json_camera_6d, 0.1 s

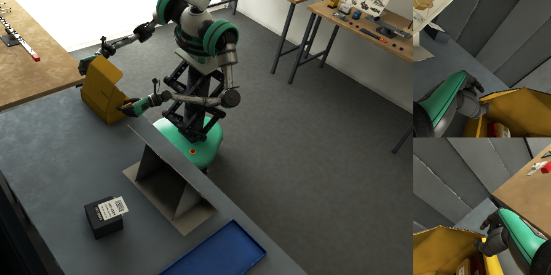R -622 -332 1846, 12 85 -51, -98 3 -18, 16, tips 15 25 124, 15 69 125, 6 44 74, -10 40 66, -22 39 60. L -415 -156 1706, -97 -6 23, 21 -67 72, 17, tips 15 -24 125, 15 -69 125, 6 -43 74, -10 -40 66, -21 -39 59. Base. Camera 2059, 12 -71 -70
{"right": {"position": [-0.622, -0.332, 1.846], "rotation": [0.141, -0.527, -0.838, -0.983, 0.025, -0.181], "gripper": 0.016, "thumb": [0.015, 0.025, 0.124], "index": [0.015, 0.069, 0.125], "middle": [0.006, 0.044, 0.074], "ring": [-0.010, 0.040, 0.066], "little": [-0.022, 0.039, 0.060]}, "left": {"position": [-0.415, -0.156, 1.706], "rotation": [-0.108, -0.744, -0.660, 0.207, -0.666, 0.717], "gripper": 0.017, "thumb": [0.015, -0.024, 0.125], "index": [0.015, -0.069, 0.125], "middle": [0.006, -0.043, 0.074], "ring": [-0.010, -0.040, 0.066], "little": [-0.021, -0.039, 0.059]}, "base": [0.000, 0.000, 0.000]}

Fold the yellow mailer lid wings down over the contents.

{"right": {"position": [-0.622, -0.332, 1.846], "rotation": [0.141, -0.527, -0.838, -0.983, 0.025, -0.181], "gripper": 0.012, "thumb": [0.015, 0.030, 0.124], "index": [0.015, 0.064, 0.125], "middle": [0.006, 0.044, 0.074], "ring": [-0.010, 0.040, 0.066], "little": [-0.021, 0.039, 0.059]}, "left": {"position": [-0.415, -0.156, 1.706], "rotation": [-0.108, -0.743, -0.660, 0.207, -0.666, 0.716], "gripper": 0.012, "thumb": [0.015, -0.030, 0.125], "index": [0.015, -0.065, 0.126], "middle": [0.006, -0.044, 0.074], "ring": [-0.010, -0.040, 0.066], "little": [-0.022, -0.039, 0.059]}, "base": [0.000, 0.000, 0.000]}
